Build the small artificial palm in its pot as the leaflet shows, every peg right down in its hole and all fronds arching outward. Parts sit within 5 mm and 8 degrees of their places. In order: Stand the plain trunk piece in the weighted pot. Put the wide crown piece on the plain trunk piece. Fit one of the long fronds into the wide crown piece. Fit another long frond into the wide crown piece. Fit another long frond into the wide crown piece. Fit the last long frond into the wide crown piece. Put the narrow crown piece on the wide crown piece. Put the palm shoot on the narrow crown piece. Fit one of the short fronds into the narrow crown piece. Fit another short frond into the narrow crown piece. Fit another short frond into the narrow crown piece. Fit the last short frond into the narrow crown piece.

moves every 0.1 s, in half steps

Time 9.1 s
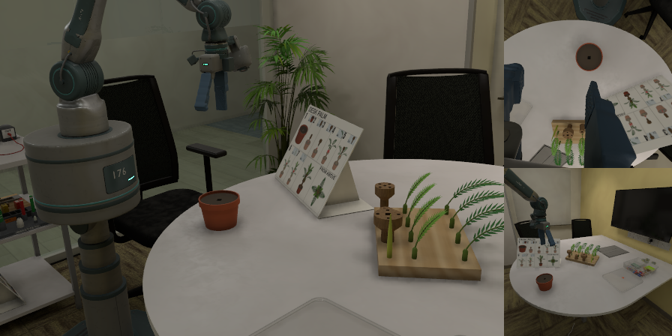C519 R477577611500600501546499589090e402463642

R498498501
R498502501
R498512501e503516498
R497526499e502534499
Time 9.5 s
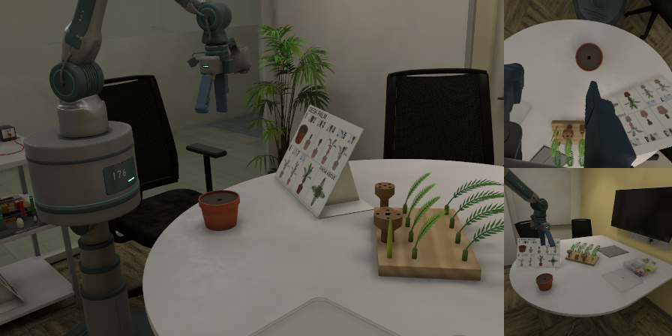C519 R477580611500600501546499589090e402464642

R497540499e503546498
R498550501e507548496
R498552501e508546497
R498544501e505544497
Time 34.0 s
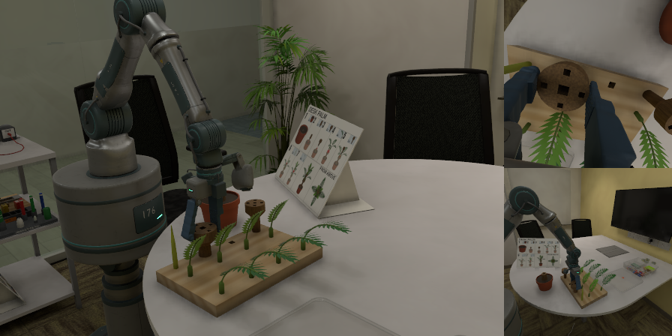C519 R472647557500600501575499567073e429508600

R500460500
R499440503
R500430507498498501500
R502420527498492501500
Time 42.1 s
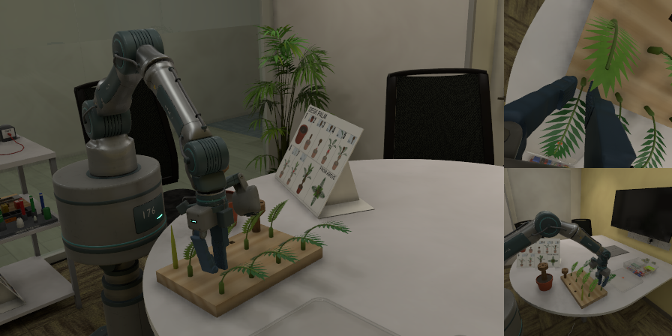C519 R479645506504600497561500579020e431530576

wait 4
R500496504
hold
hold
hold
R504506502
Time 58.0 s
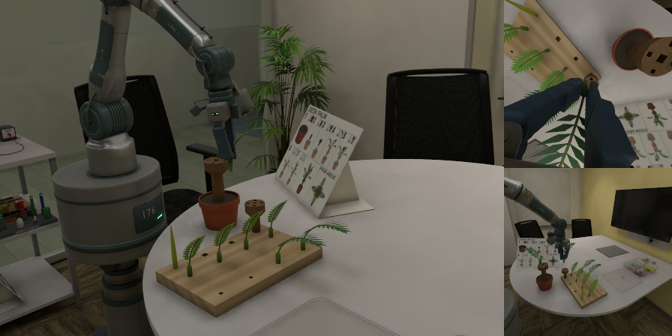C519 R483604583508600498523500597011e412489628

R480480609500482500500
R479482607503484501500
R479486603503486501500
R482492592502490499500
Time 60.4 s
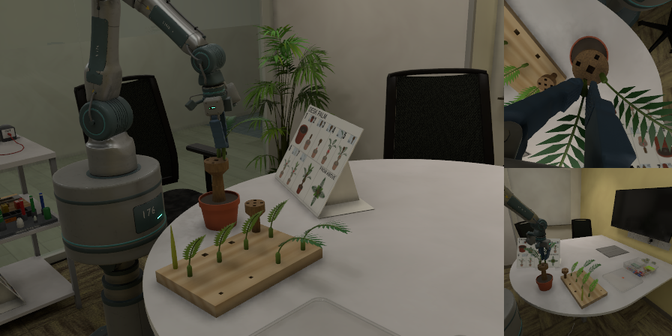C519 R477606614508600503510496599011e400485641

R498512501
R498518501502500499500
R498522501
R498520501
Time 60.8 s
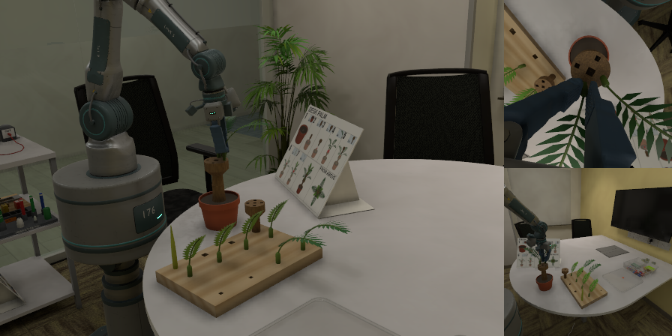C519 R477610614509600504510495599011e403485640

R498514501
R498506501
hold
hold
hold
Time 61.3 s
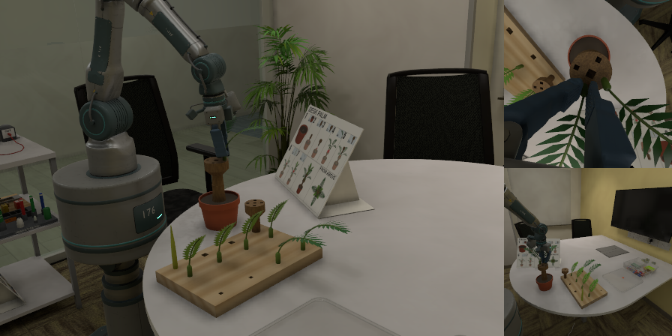C519 R477612614509600504510495599011e404486639

R498498501500500500510
R498498501500500500506
hold
hold
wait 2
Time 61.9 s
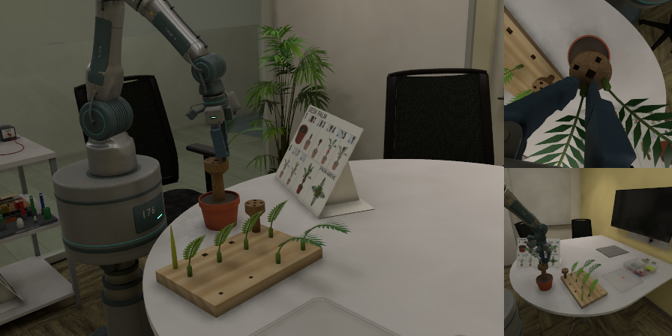C519 R477612614509600504510495599017e404486639

R497488502
R496468505
R493448504
R492434503
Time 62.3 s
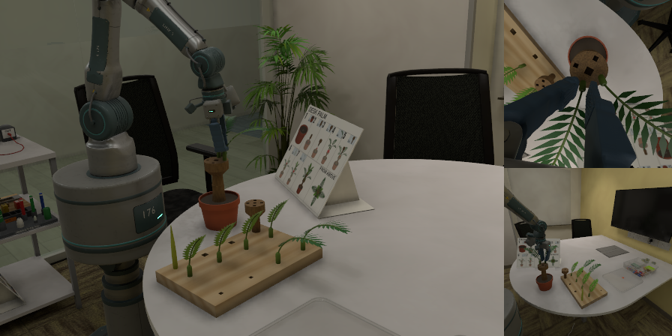C519 R476608614509600504510495599017e400485641

R498426489500502500500
R508420467498506501500
R519432439499512503500
R531458417499518503500
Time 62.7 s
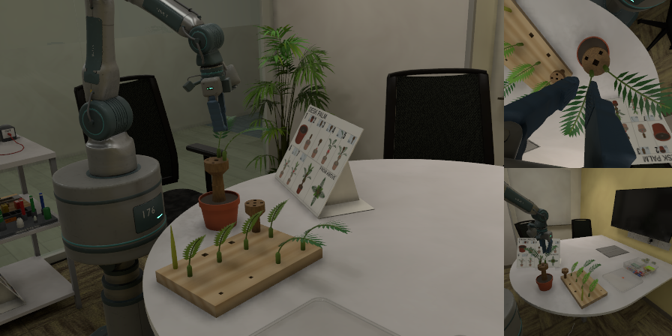C519 R477592610509600503513496599017e395484642

R541486404499520503500
R544504400498520501500
R542514401498520501500
R541520404498520501500
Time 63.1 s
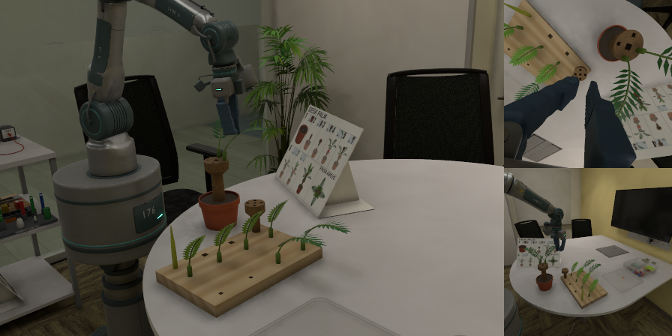C519 R487590589508600502527496596017e409488632

R544526404497522499503
R544532404496522500500
R543538407496520500500
R542544408497520499500
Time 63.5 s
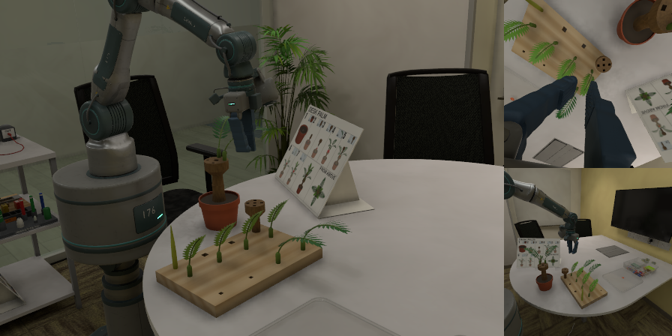C519 R498597566506600500544497590020e423496618

R541548411497520499500
R540554414497520499500
R539562422498520501500
R534574429498518501500
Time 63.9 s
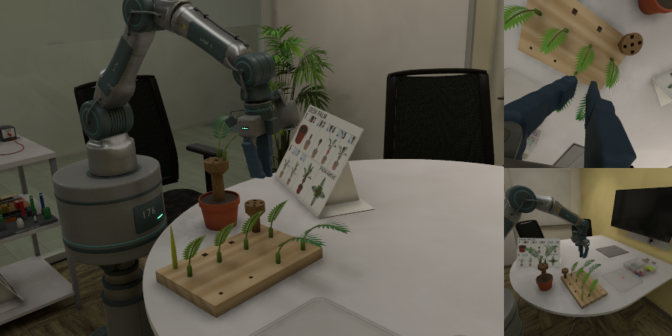C519 R506607549505600499555498584020e436509604

R528586443497514499500
R521598461
R510602482
R502598499
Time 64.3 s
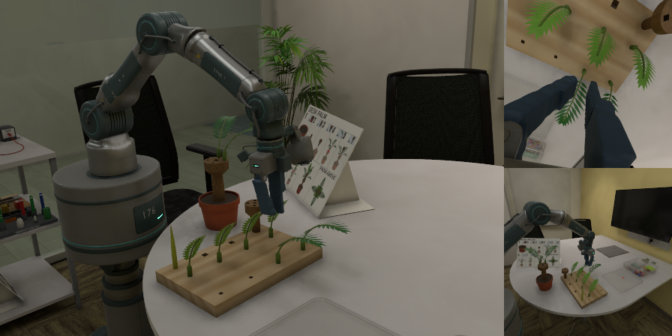C519 R512630538504600499562498579020e444522595

R499580506
R500558504
R501538502
R499522503
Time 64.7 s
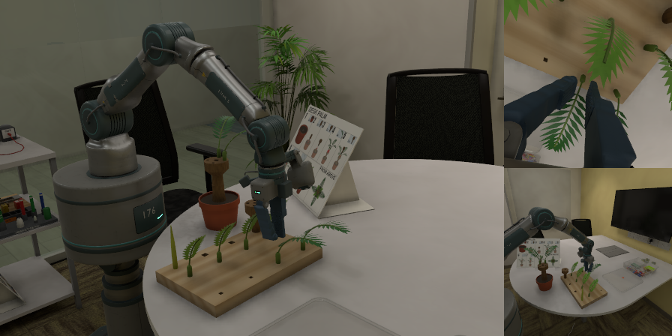C519 R512643538505600498562499579020e447528592

R499510503
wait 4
R499496503
hold
R500496504
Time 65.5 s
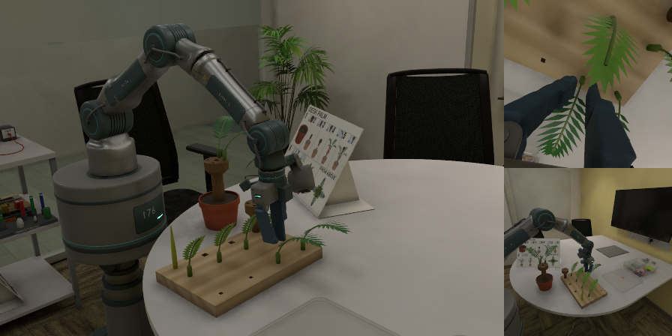C519 R512645538505600498562499579020e448528592

hold
hold
hold
R496506500
R494518499
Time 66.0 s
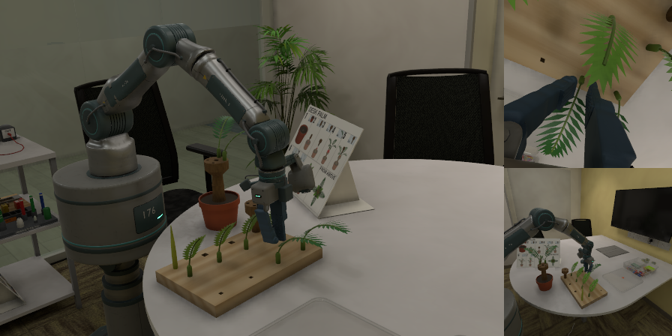C519 R512645539505600498562499579020e448528592

R498536497
R501546497499502498500
R501540497
R499524498
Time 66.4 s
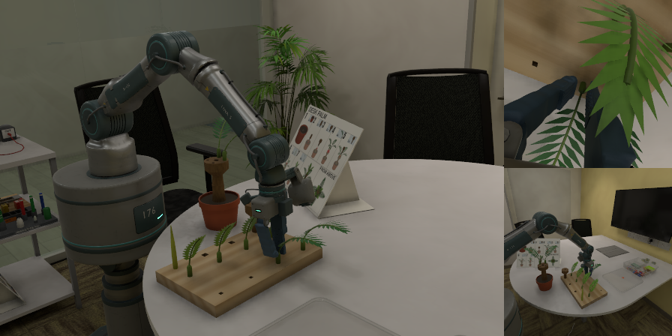C519 R512655537505600498562498578020e450533590

R497510499
R497502499500500500480
R497498499
R497498499
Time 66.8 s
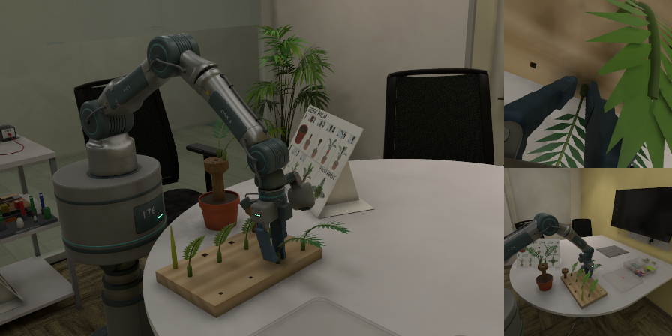C519 R512656537505600498562498578020e450535589

hold
hold
hold
hold
hold
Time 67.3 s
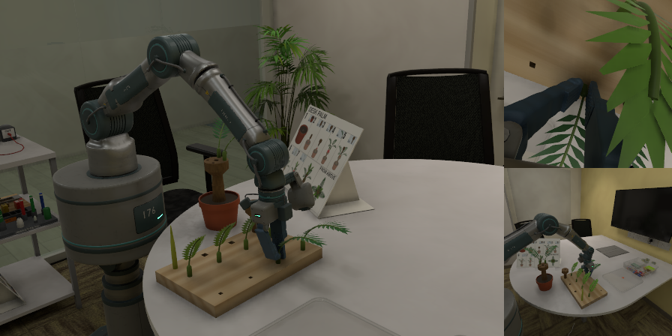C519 R512656537506600498562498578011e450535589

R498480501
R499460503
R499438503
R498428501
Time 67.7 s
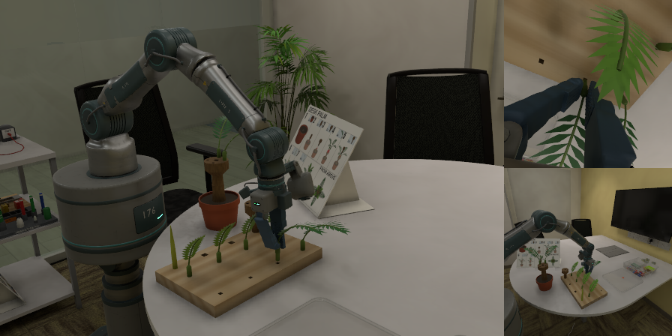C519 R512647537506600497562498578011e448531591

R500414496500506500500
R501404494500512500500
R501398497500520500500
R494400506500524500500
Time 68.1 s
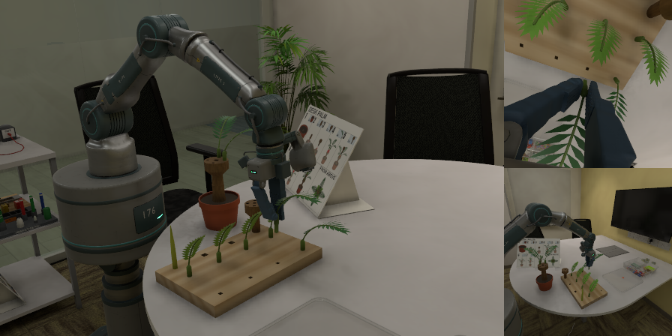C519 R512630535506600497569498572011e444522594

R486408523498526501500
R478416540498528501500
R469428557500528500500
R463438565500526500500
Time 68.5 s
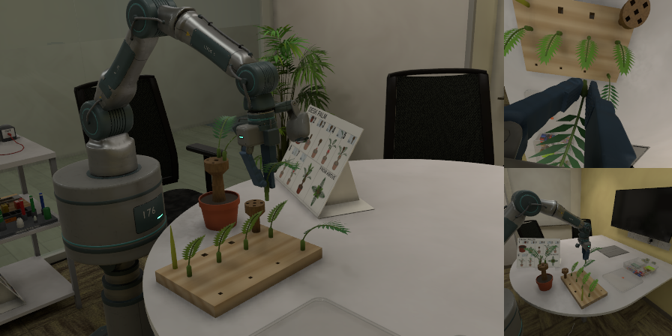C519 R507611544505600495584499555011e437510603

R459450575500526500500
R458458580500528500500
R456466581499528503500
R456470581501526502500
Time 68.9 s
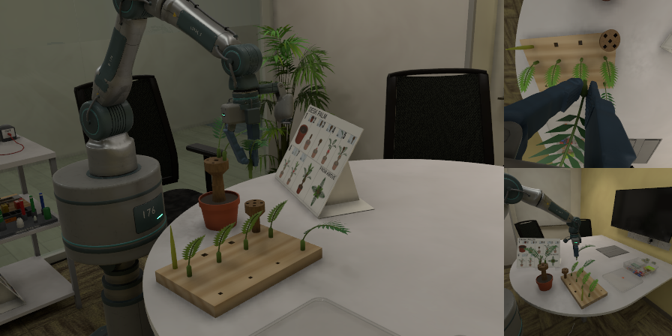C519 R497602561504600493593499536011e426498616

R457474583501526502500
R456476584500528500500
R454480585500528500500
R454484585501526502500
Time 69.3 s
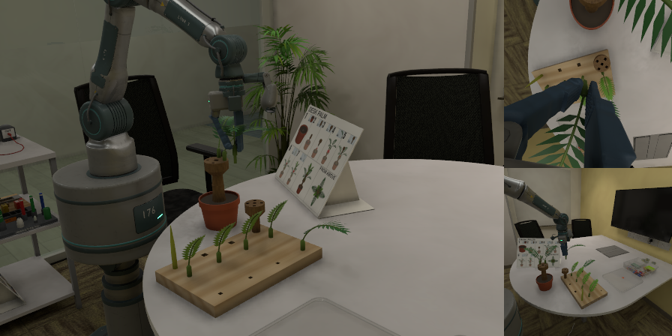C519 R489598576503600492598499518011e415490628

R454488585501526502500
R454490585501528502500
R453496588501526502500
R452502586501522502500
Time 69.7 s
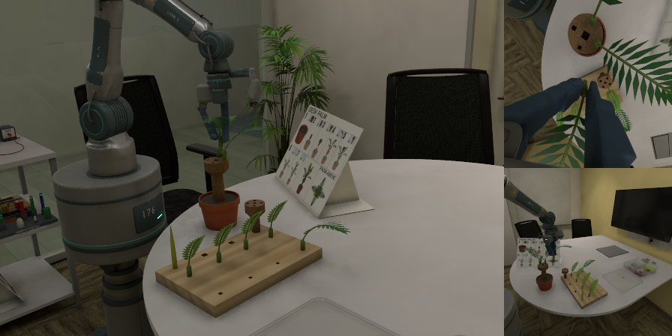C519 R478596595500600491600500498011e404486638

R459512578500516500500
R466522563500510500500
R479532539
R491532515503502501500
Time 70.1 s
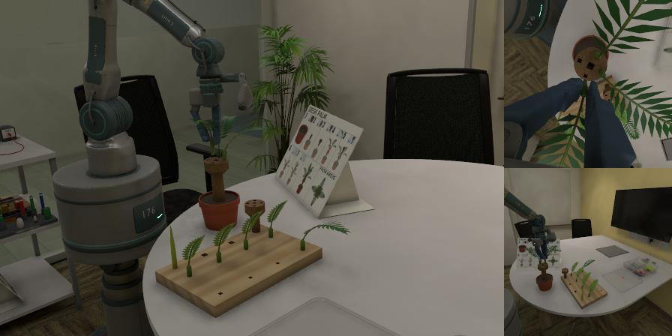C519 R471601608499600490599500490011e397484643

R498524504
R498512501
hold
hold
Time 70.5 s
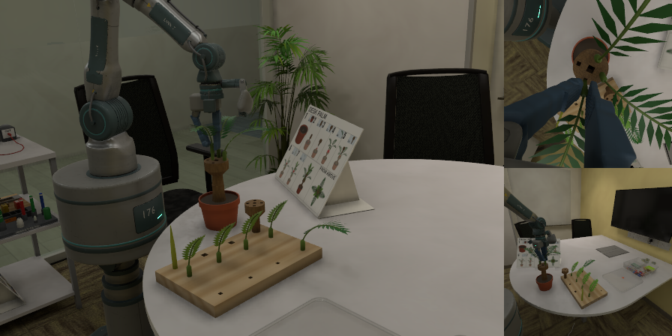C519 R471605608499600491599500489011e399485642

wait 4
R497500499
hold
hold
hold
R498498501501500497500
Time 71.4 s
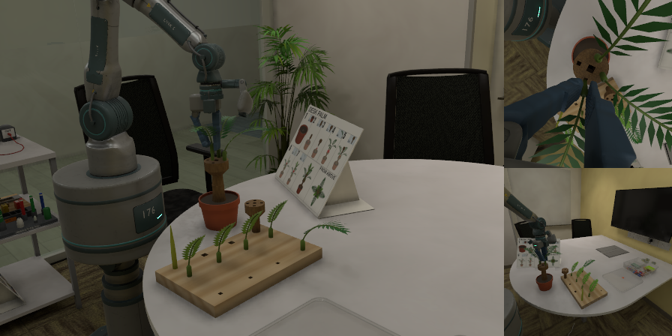C519 R471605608499600491599500489011e400485642

R498500501500500493500
R497504502
R498506501
R500508500
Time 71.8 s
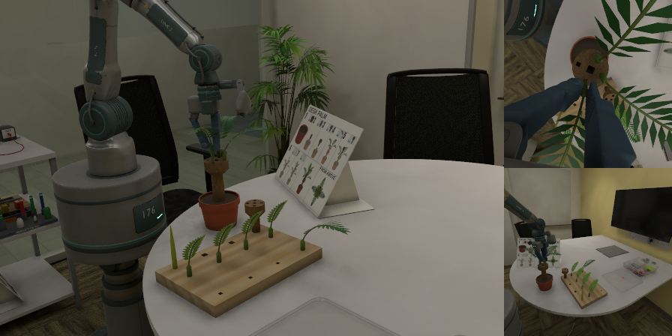C519 R471606608502600492599497489011e399484642

R498512501
R497518502
R498522501
R498520501
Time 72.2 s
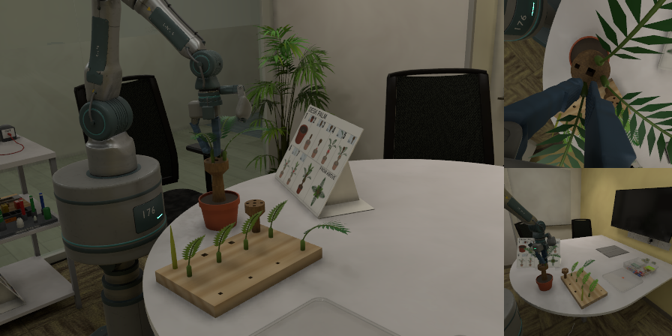C519 R471610608502600492599497489011e401485641

R500514500
R498506501
hold
hold
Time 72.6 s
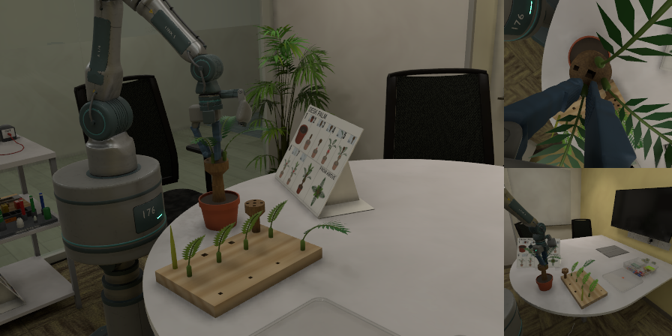C519 R471612608502600492599497489011e403485640

hold
R498498501500500500510
R498498501500500500506
hold
hold
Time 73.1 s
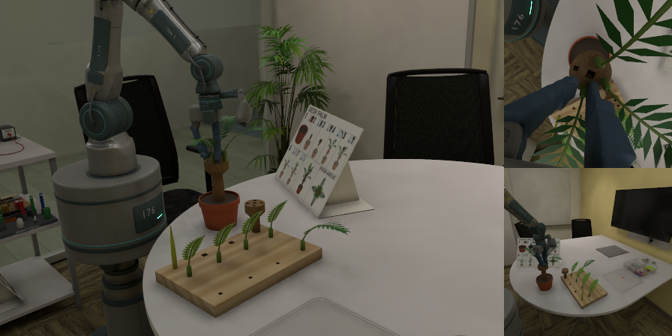C519 R471612608502600492599497489017e403485640

R500488500
R501470502
R502450503
R501436506
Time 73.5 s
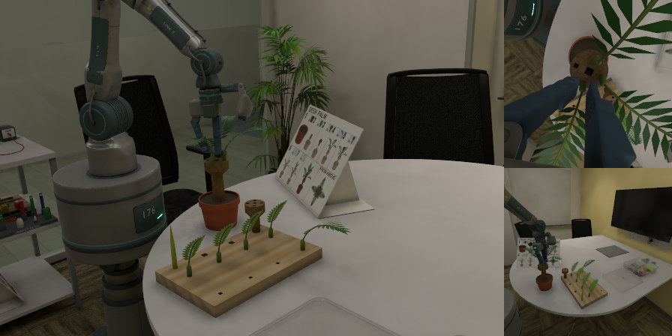C519 R471607608502600492599497489017e399485642

R509424499500496500500
R523414484500492500500
R540422466501484502500
R555446449501478502500
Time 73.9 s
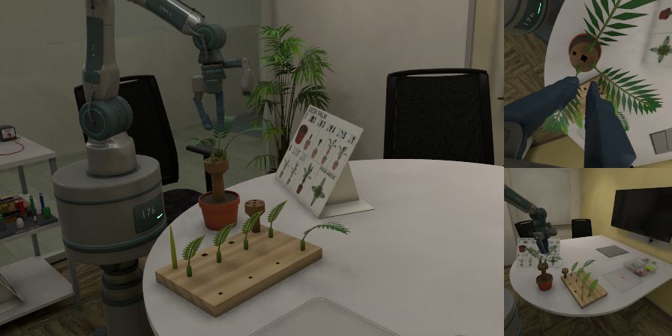C519 R477590605503600492600497496017e396484643

R566470435501474502500
R569488429500472500500
R568500427500472500500
R566508428500472500500
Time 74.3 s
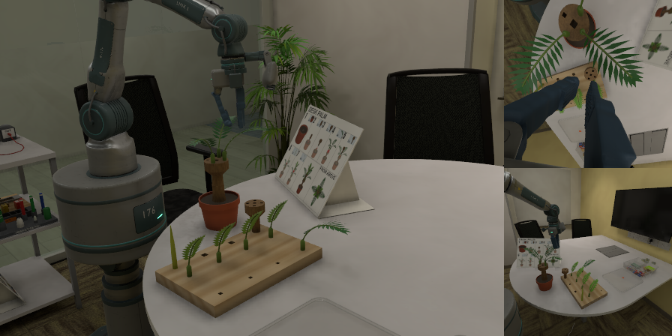C519 R492586591503600493599498516017e410487635

R567516430499472498503
R565522431499472498500
R563526430500472500500
R564532432500470500500
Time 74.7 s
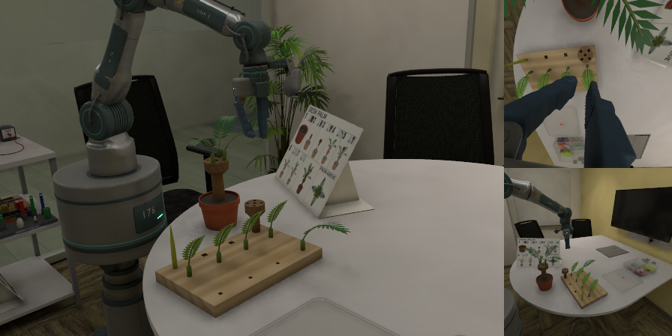C519 R507591576504600495593498537020e426495624

R563540435499470498500
R558546438499472498500
R553554441499472498500
R551564445497472499500
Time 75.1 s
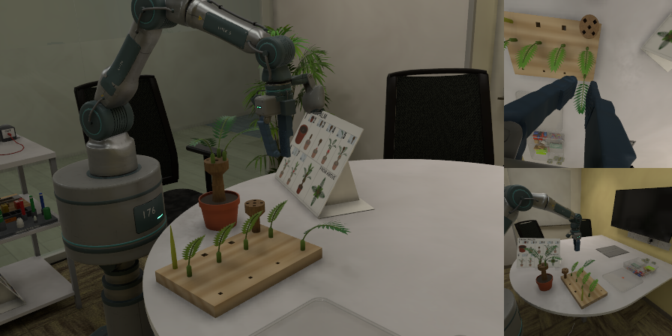C519 R520601562505600497583498556020e440507613

R542574455497472499500
R532584468499472498500
R519592481499472498500
R509598492499474498500
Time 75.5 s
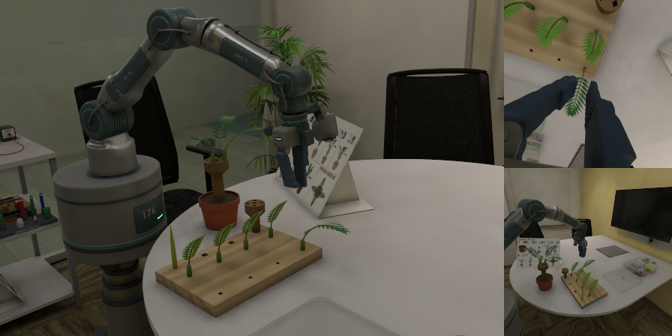C519 R528619554505600497569499573020e449520605

R502598499499478498500
R498592504500484500500
R498574504500492500500
R499556503499496498500
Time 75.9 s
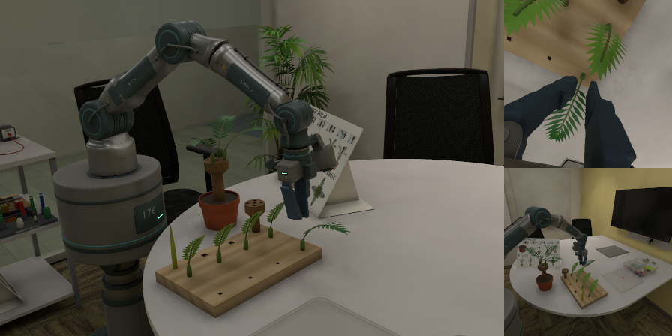C519 R528639554505600498559498580020e455528601

R498536501
R498520501
R500508500
hold
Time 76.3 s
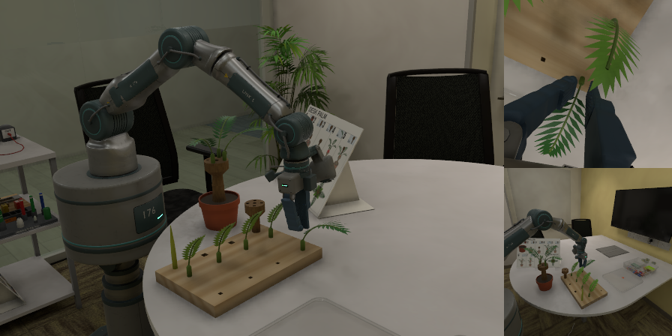C519 R528645554506600498559498581020e456531600

hold
hold
hold
R498506501
R497518499
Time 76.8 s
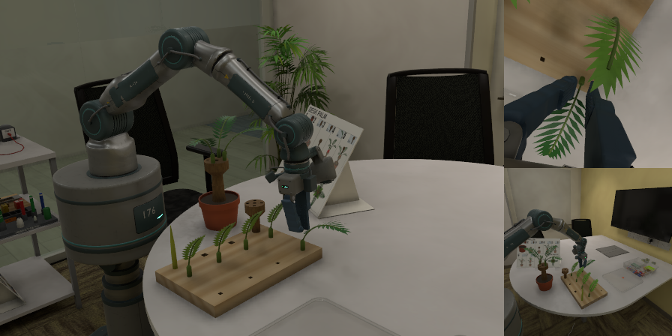C519 R528647554506600498559498581020e456531600

R499534498
R501544497
R500540496
R498524497
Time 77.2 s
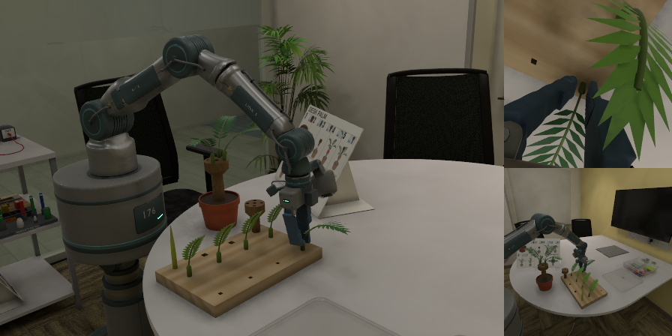C519 R529655553505600498559498581020e458536598

R496510498
R497502499500500500480
R497500499
R497498499
